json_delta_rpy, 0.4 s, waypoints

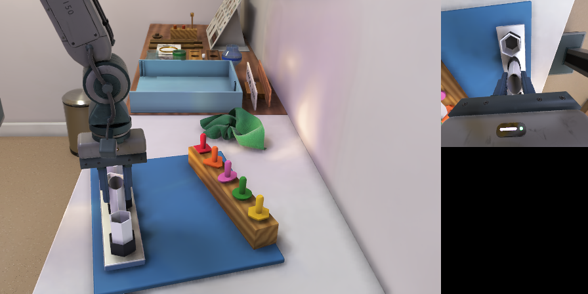R 418 -149 105, -1 1 -100, -100 -2 1, 28. Base. Camera 427 -801 552, 24 84 -48, 97 -26 3

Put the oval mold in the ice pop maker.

{"arm": {"position": {"x": 0.9, "y": -0.6, "z": -28.3}, "rotation": {"roll": 0.0, "pitch": -0.1, "yaw": 0.0}, "grip": 0.20}, "base": {"forward": -0.3, "left": 0.0, "turn_left": 0.0}}
